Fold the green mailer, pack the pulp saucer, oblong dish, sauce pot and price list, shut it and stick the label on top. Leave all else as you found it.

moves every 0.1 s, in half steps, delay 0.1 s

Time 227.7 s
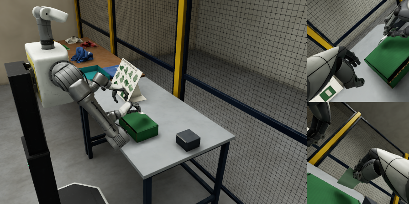C529 R476722629572550547542413528000t517542634i525553635m507555635r489552630e457701517 L445724665517598505406517469048t513481634i525417635m507417635r489416632e336680699

hold
hold
hold
R499524498 L516500491502514503500t500497500i500503500m500503500r500504500
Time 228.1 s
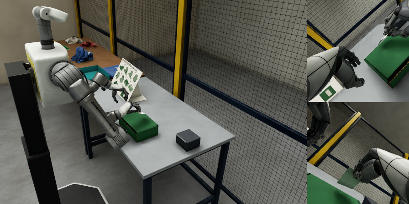C529 R476722628572550547542413528000t517542634i525553635m507555635r489552630e457701516 L445724665517598505406517469048t513481634i525417635m507417635r489416632e336680699

R497548499 L533502486502528508500t501493500i500507500m500506500r500508500
R494548494497500504500e490506506 L543504483500536509500t502490500i500509500m500509500r500510500
R488532491497500506500e495504498 L543504483500536509500t502490500i500510500m500510500r500506500
R484528488494500510500 L541502484500536509500t500495500i500503500m500501500r500504500
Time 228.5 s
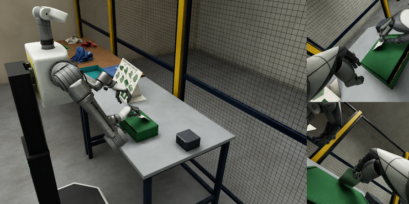C529 R475731628571552547543415529000t517542634i525553635m507555635r489552630e454702517 L453726662511599503401512492029t515471634i525426635m507427635r489426632e346674704

R481532486493500513500 L540502482500534509500t499503500m500500501
R482532487492500511500 L540502482500534509500t500501500i500502500m500502500r500503500e566452520
R485532490492500511500 L542502481500534509500i500501500m500502500
R494520494495500507500 L543502483500536509500t501488498i499506499m500503499
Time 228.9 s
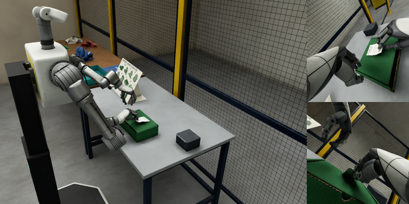C529 R471739625567560544550420533000t517542634i525553635m507555635r489552630e451704515 L461727658505600502402504517027t515472634i525429635m507429635r489429632e359665707

R498506497 L543502483500536509500t500500501i500501500m500501500
L541502484500534509500t500500501i500501500m500502500
L540502482500532509500t500496499i500503499m500502499
L542506472499530507500t501483495i499509497m500505498
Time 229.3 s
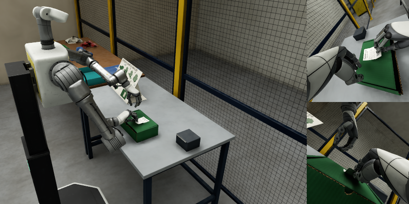C529 R471740625566561543551421534000t517542634i525553635m507555635r489552630e451704515 L470729655498600502409498542020t516468634i524431635m507431635r489430632e374655708

L543512462501526506500t500501500i500499500m500500501
L543522446500516504500i501496502
Rt504512496i497492496r500501500 L543532433m500498501
Rt504512496 L534548438
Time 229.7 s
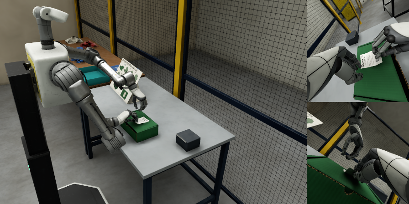C529 R471740625566561543551421534000t517542634i525553635m507555635r489553630e451704515 L479734644495600502415494553020t516467634i525431636m507431636r489430632e389655701

Rt504512496 L523558451
Rt504512496 L511548474
Rt504512496 L501530490
Rt504512496 L497520499
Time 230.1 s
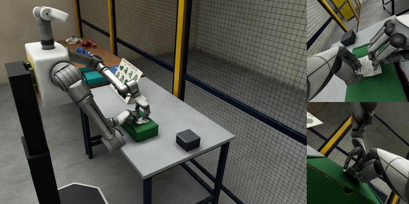C529 R471740625566561543551421534000t517542634i524553635m507555635r489553630e451704515 L483743638495600502415494553021t515468634i525431636m507431635r489430632e393663694

Rt504512496 L496518500
Rt504512496 Li500498500
Rt504512496 L495516503m500498501
Rt504512496 L495516503i500497501
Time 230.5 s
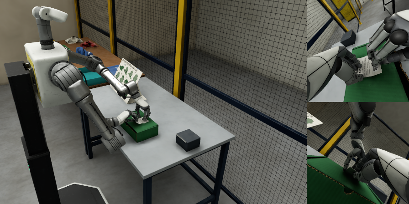C529 R471740625566561543551421534000t517542634i524554635m507555635r489553630e451704515 L483744637497600502415496553019t515468634i525433634m506433634r489430632e393664693

Rt504512496 Li500496502m500497502
Rt504512496 Lt500497500i500497501m500498501
Rt504512496 Lt500493498i499500500m500500501
Rt504512496 Lt500493499
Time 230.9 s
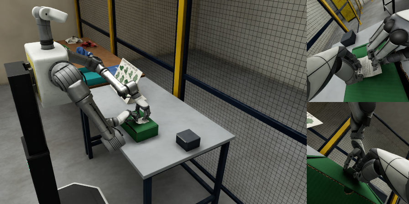C529 R471740625566561543551421534000t517542634i524554635m507555635r489553630e451704515 L483744637497600502415496553019t515468634i524433634m506433634r489430632e393664693

R499500503t504512496 Lt500494499i500500501
Rt504512496 Lt500498500m500499501
Lt499506501i501496502m500496502
Li501494502m500495502
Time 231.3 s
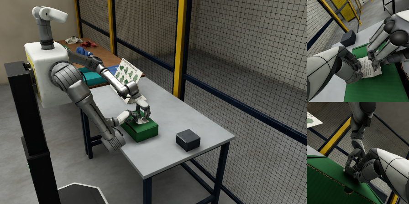C529 R471740625566561543551421534000t517542634i524554635m507555635r489553630e451704515 L484744637497600502415496553013t516464633i524435634m506434634r489430632e393664693

Li501494502m500495502
Li501493502m500495502
L500500500500500500500i501493502m501495502
R500500500 Li501492502m501495502
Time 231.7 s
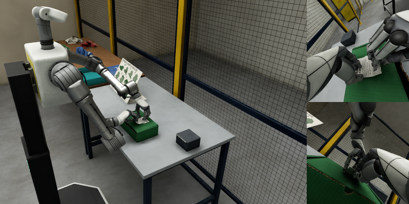C529 R471740625566561543551421534000t517542634i524554635m507555635r489553630e451704515 L483744638497600502415496553020t515468634i525432635m506431635r489430632e393664694

Lm500495502
Li501495501
hold
Lm500497502
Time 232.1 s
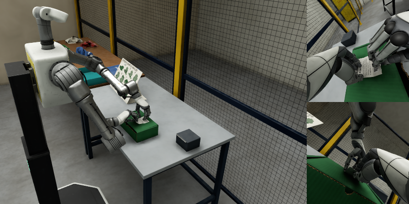C529 R471740625566561543551421534000t517542634i524554635m507555635r489553630e451704515 L484743638497600502415497553023t515468634i525429636m506429635r489430632e393664694

R499498498 L495510498501500502500i501497501
L493518499502500503500
R500498496 L490522499503498505500i500498500m500498501
hold
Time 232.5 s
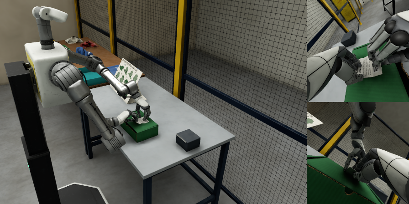C529 R471740625566561543551421534000t517542634i524554635m507555635r489553630e451704515 L484743637497600502415496553023t515469634i525429636m506430635r489430632e393665693

hold
Li500499501
Rt503510497i499492497
Rt501505499i500496499m500498499
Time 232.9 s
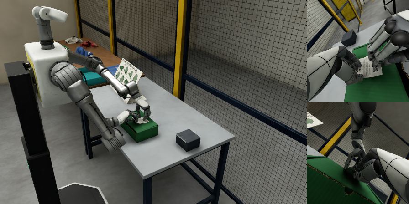C529 R471740625566561543551421534000t517542634i524554635m507555635r489553630e451704515 L484744637497600502415496552023t515469634i525429635m506430635r489430632e393665693

Rt500499500i499500500m500501500 Li500499501
Ri499501500r500501500 Lm501497502
Rm500501500 Li501500501
Rt500499500i500501500m500501500r500502500
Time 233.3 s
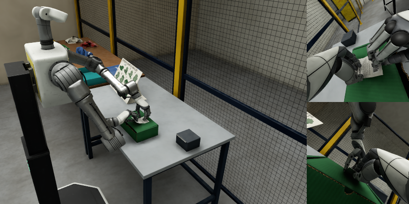C529 R471740625566561543551421534000t517541634i523555635m507556635r489554630e451704515 L484744637497600502415497552023t515469634i525430635m506431635r489430632e393665693

Rt500498500i500502500m500502500r500503500 L489522501m501497502
Rt499493500i500508500m500507500r500507500 L489522501
Rt498490500i501510500m500509500r500509501 Li500500501
Rt498490500r500509501
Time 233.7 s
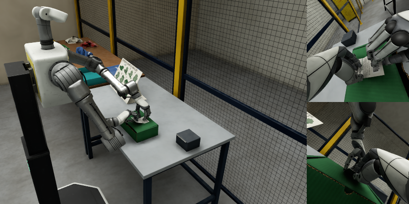C529 R471740625566561543551421534010t516536634i524562635m507562635r489561630e451704515 L484743637497600502415497552022t515469634i525430636m507431635r489430632e393665693

Rt499493500m500504501 Lm500497502
Rt499495500
Li500501500
R498498497497500504500 L489522501503500505500
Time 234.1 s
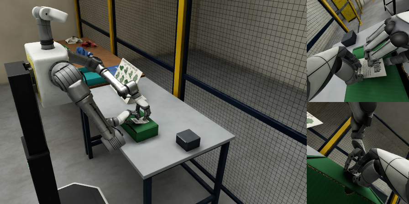C529 R471740625566561543551421533019t515530634i524566635m507566635r489566631e451704515 L484743637497600502415497552022t515469634i525430636m507431636r489430632e393665693

R495496496495500507500t500499500
R495496496492500511500
R495496496492500511500t500501500 Lm500495502
R494496497492500511500
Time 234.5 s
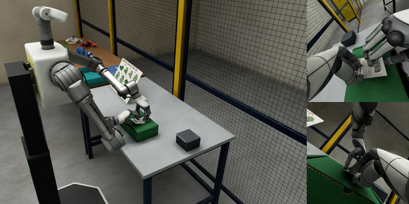C529 R471740625562567541556426537019t515531634i524566635m507566636r489566631e451704514 L484744637497600502415497552021t515469634i525431636m507432635r489430632e393665693

R494496497492500511500t500501500
R494496497492500511500 Lm500494502
R496496497494500510500t500502500
R497498499493500508500t500503500 Lm500494502
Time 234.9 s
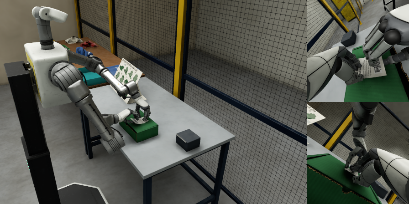C529 R470740624556574537562433540018t516532634i524566635m507566636r489566631e451704513 L484743637497600502415497552021t515469634i525431636m507432635r489430632e393665693

R500500500491500509500 Lm500494502
R500500500492500511500 Li501500500
R497498499492500511500 Lm500493502
R497498499495500507500
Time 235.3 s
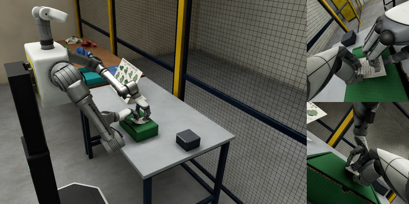C529 R469740624550580533567440544015t516535634i524566635m507566636r489566631e451704512 L484744637497600502415497552022t515469634i525431635m506431635r489430632e393665693

hold
hold
hold
hold
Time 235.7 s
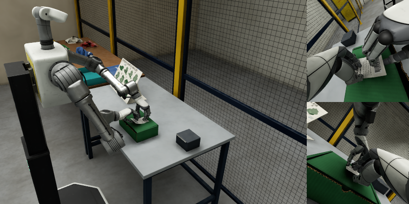C529 R469740624549581532568441544015t516535634i524566635m507566636r489566631e451704512 L484744637497600502415496552022t515469634i525430635m506430635r489430632e393665693

R502500499
Li500500501
hold
hold
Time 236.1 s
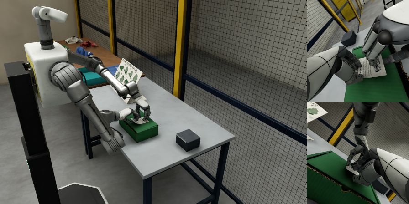C529 R470740624549581532568441544015t516535634i524566635m507566636r489566631e451704512 L484744637497600502415496552022t515469634i525431635m506430635r489430632e393665693

R497500499
R496500497
R494498497e505498502
R494498497
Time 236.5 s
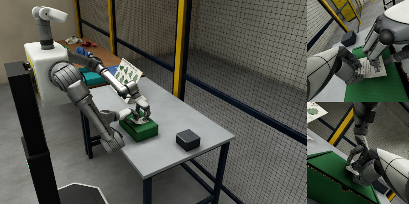C529 R469740623549581532568441544015t516535634i524566635m507566636r489566631e451704512 L484744637497600502415497552022t515469634i525431636m506430635r489430632e393665693

R495498498
R496500497
R495500496 Li500499500m501495503
R494498497
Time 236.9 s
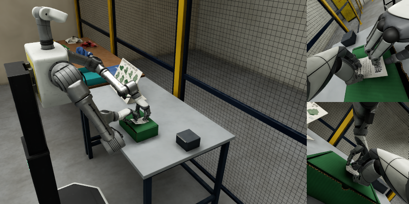C529 R468740622549581532568441544015t516535634i524566635m507566636r489566631e451704511 L484744637497600502415497552022t515469634i525431635m506430635r489430632e393665693

R495498498 Lm501496503
R495500498
hold
Li499499501
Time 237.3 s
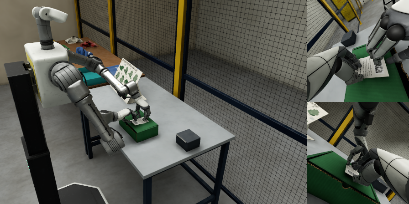C529 R467740622549581532568441544015t516535634i524566635m507566636r489566631e451704511 L484744637497600502415496553022t515469634i525431635m507430635r489430632e393665693

hold
hold
R473500481502500499500t499497500i501504500m500504500r500504500
R447502458503500496500e474508469
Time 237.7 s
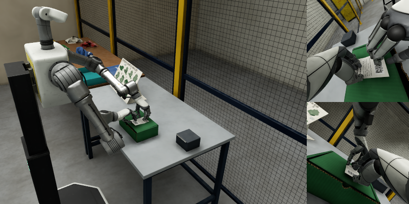C529 R465740621549581533567441544017t516534634i525567635m507567636r489567631e449705510 L484744637497600502415497553022t515469634i525431635m507431635r489430632e393665693

R429518441506500490500e462512460
R428540439508500486500i500501500e456514462
R451572456508500489500e462514480
R480588481e475512505
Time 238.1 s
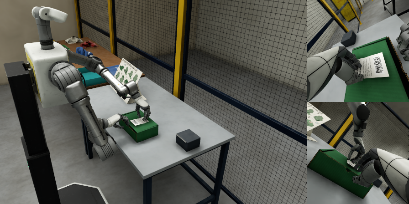C529 R452747610556575536563434541022t515532634i525570635m507570636r489570631e441707503 L484743637497600502415496553022t515469634i524431636m507430635r489430632e393665693

R509564504
R523530517500500500500 L490522503
R521508513 L480522497
R507500505 L469522490m500496503
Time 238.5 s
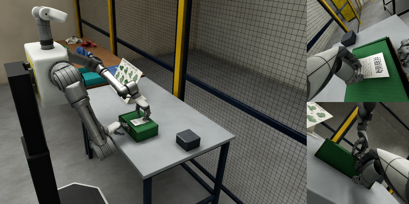C529 R455756611556574537562433540021t515532634i525570635m507568635r489570631e441708506 L483743637497600503415496552023t515469634i524430636m507430636r489430632e392665693

L461522483i501499500
Rm499503501 L460522481
Rm499504501 L462520480
L462520480
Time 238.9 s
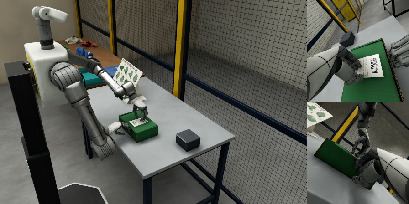C529 R455756611556574537562433540021t515532634i525570635m506568635r489570631e441708506 L478743633498600503415497552022t515469634i524431635m506430636r489430632e388668694

Rm500505501 L462520480
L463520479i501499501m501497502
Rm500506501 L463518479i501499501
Rm500506502 L464516481
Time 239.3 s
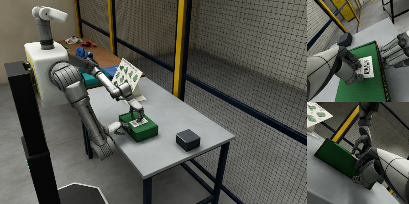C529 R455756611556574537562433541021t515532634i525570635m506568634r489570631e441708506 L472744630497600503415496552022t515469634i525431636m506431636r489430632e385671694

L464516481m501495502
Rm500506502 L465516483
Rm500506502 L474516487
hold
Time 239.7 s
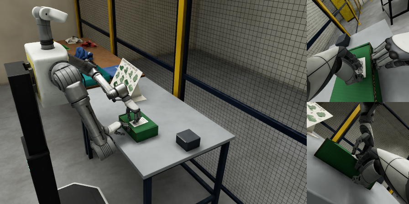C529 R455756611556574537562433541022t515532634i525570635m506569635r489570631e441708506 L467744627497600503415496552022t515469634i525431636m507430636r489430632e382673694

hold
Rm500506501 Li501498500
hold
R494492494 L492502498m501497502
R478480485 L492478498
R474454478m501504501 L490450506t499504500i500495500m501493501r500496500e504464523
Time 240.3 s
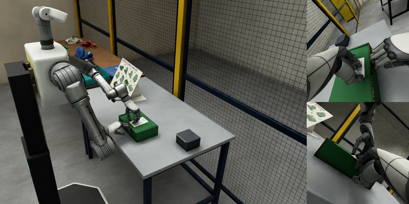C529 R454756611556574537562433540024t515532634i525570635m506574636r489570631e440708504 L466744626496600503415495552023t515469634i526430636m507429636r489430632e382672695

R484424475m500497499e511488471 L485426522500496500500t499507500i499493500m500493499r500493500e493450536
R504410475497498504500t499495500i500505500m500500499r500505500e529478466 L474426540500488496500t498510500i499491500m499492498r500490500
R528414468491496509500t499492500i500508500m500503499r500508500e543468458 L468438554498478492500t498510500i499490500m499492499r500489500
R549426461487494514500t498490500i500510500m500508500r500511500e556454448 L464450563497470490500t498511500i500490500m499491500r500489500
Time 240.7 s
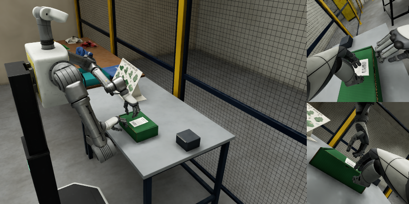C529 R453740605554576536563435542028t515529634i525573635m506574635r489573631e445704496 L463730632498600503412497547040t514477634i525421636m507420636r489421632e375665703

R564436455484492520500t498489500i500511500m500510500r500511500e569438443 L462456564497468490500i500492500m500493500
R574442452481492524500t498489500i500511500m500511500r500511500e575424442 L462456564499468489500t499505500i500496500
R576442451480490525500e577412446 L464456563499468489500
R575442449480490525500e578398447 L463454566498468488500r500499500
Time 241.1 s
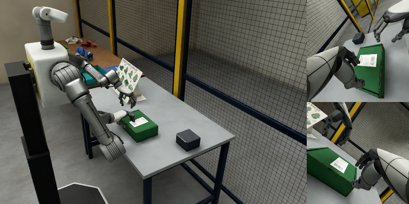C529 R466727596538588528570452554055t513516634i525586635m507587635r489587631e460688483 L456720646505600501404505526058t513486634i525412636m507412635r489412632e357664708

R573442450481490524500e578386450 L463456566498468488500
R574442452479490523500e573374455 L461456565499468489500
R574442452479490523500e564364458 L461456565499468489500
R558454461484494520500e544388469 L469464551498474492500
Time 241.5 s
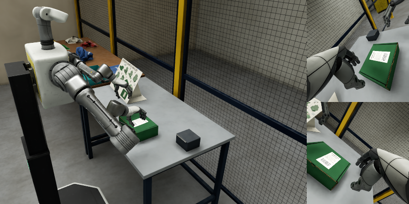C529 R482716585520597517571474565059t512513634i525588635m507589635r489589631e475662473 L449710660514599501401514503059t512487634i525412636m507411635r489411632e341662711

R528476480e522442486 L484482525500488496500
Re506486499
hold
R499500498
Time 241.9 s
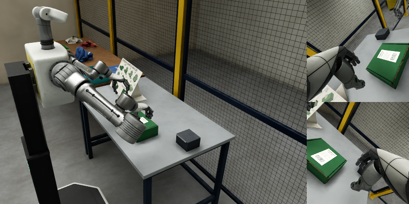C529 R487712581512598512572483567059t512513634i525588635m507589635r489589631e478654471 L446707665517599501402517495059t512487634i525412636m507411635r489411632e338661711

L498500501
hold
R495498498
hold
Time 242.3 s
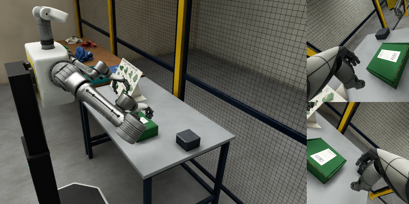C529 R487712581513598512572482567059t512513634i525588635m507589635r489589631e478654471 L446707665517599501402517495059t512487634i525412636m507411635r489411632e338661711

hold
hold
hold
hold
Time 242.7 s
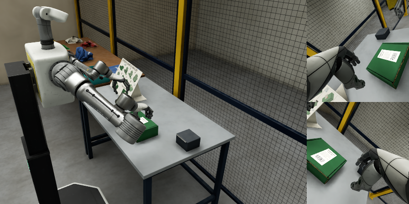C529 R487712581513598512572483567059t512513634i525588635m507589635r489589631e478655471 L446707665517599501402517495059t512487634i525412636m507411635r489411632e338661711

hold
hold
hold
hold
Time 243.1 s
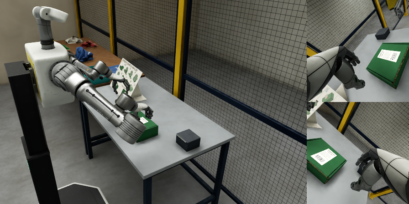C529 R487712581513598512572483567059t512513634i525588635m507589635r489589631e478655471 L446707665517599501402517495059t512487634i525412636m507411635r489411632e338661711

done
